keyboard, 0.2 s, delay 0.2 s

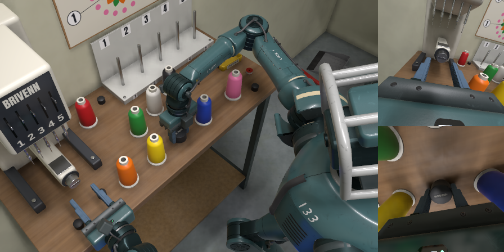R -33 884 650, -1 100 0, 70 0 71, 46. L -252 775 383, -70 0 71, 71 0 70, 48. Base. Camera 901, 0 79 61, 100 0 0

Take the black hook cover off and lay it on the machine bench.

R> x13
